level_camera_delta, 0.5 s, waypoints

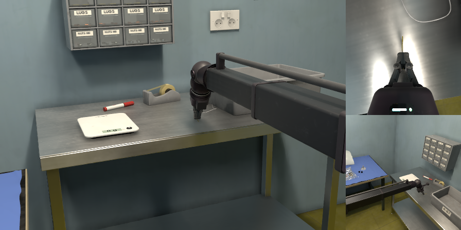R 73 376 1298, -7 86 51, 99 0 14, 0. Camera 1170, -1 28 96, 100 3 0

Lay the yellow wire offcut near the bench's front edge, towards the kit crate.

R585500451500507500500
